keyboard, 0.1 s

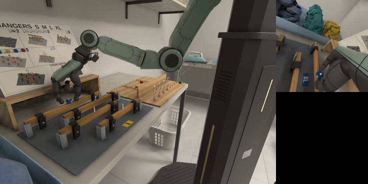R -290 260 593, 2 100 2, -88 3 -48, 21, tips 20 28 149, 20 85 151, 8 52 88, -13 49 79. Base. Camera 346, 1 36 93, 100 -2 0

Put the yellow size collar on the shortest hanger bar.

> r3 x1 middle 0 0 2
